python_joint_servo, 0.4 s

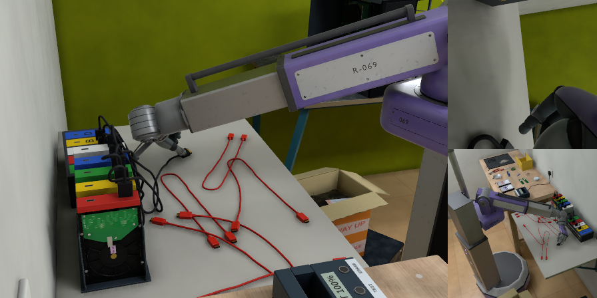R joints 42 69 190 -61 -84 59, 370 -536 32, -70 -1 -71, -14 -98 15, 17, tips 15 24 122, 15 76 123, 7 36 87, -9 31 78, -18 32 70. Torso joints 705. Base. Camera 971 517 604, -52 -74 -43, -82 57 2
arm.servo_j([0.736, 1.212, 0.190, -1.073, -1.470, 1.033])
arm.gripper.move(0.017)
arm.move_thumb(0.015, 0.024, 0.122)
arm.move_index(0.015, 0.076, 0.123)
arm.move_middle(0.007, 0.036, 0.087)
arm.move_ring(-0.009, 0.031, 0.078)
arm.move_little(-0.018, 0.032, 0.070)
torso.move(0.705)
base.move(0.000, 0.000, 0.000)

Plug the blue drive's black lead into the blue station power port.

arm.servo_j([0.730, 1.214, 0.186, -1.101, -1.476, 1.059])
arm.gripper.move(0.016)
arm.move_thumb(0.015, 0.023, 0.122)
arm.move_index(0.015, 0.072, 0.123)
arm.move_middle(0.006, 0.036, 0.087)
arm.move_ring(-0.009, 0.031, 0.079)
arm.move_little(-0.017, 0.032, 0.070)
